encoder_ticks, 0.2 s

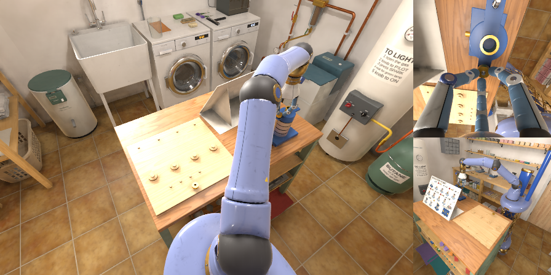R joints 34 56 -42 55 34 80 131, 435 -474 182, 1 0 -100, -95 32 -1, 15, tips 0 -15 146, 17 12 151, -10 5 145. Torso joints 592. Base. Head -29 49. Camera 9 115 754, 58 -32 -75, -48 -88 0
2433,2681,1571,2670,2439,2955,3540,15,0,-15,146,17,12,151,-10,5,145,592,0,0,2048,1723,2602

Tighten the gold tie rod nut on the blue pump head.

2457,2668,1632,2670,2390,2942,3234,21,0,-15,147,20,13,150,-13,7,146,592,0,0,2048,1723,2602
